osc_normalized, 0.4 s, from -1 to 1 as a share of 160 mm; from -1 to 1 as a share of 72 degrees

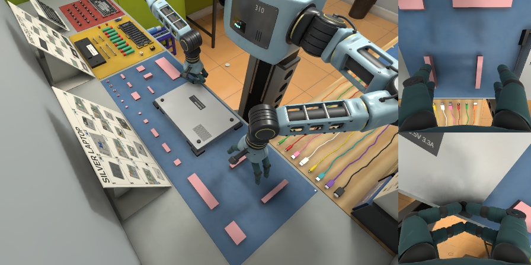R 259 -149 31, -6 -3 -100, 48 -88 0, 5, tips 19 -12 108, 19 10 107, -19 6 108, -19 -6 108. L 405 324 111, 1 0 -100, -4 -100 0, 112, tips 19 66 131, 19 -66 131, -19 -66 131, -19 66 131. Base. Camera 703 467 750, -33 -44 -84, -78 62 -2

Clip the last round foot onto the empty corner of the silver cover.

[0.001, 0.001, -0.071, 0.000, 0.000, 0.000, 1.00, 0.000, 0.000, 0.000, 0.000, 0.000, 0.000, 0.000, 0.000, 0.000, 0.000, 0.000, 0.000, 0.000, 0.000, 0.000, 0.000, 0.000, 0.000, -1.00, 0.000, 0.000, 0.000, 0.000, 0.000, 0.000, 0.000, 0.000, 0.000, 0.000, 0.000, 0.000, 0.000, 0.000, 0.000]
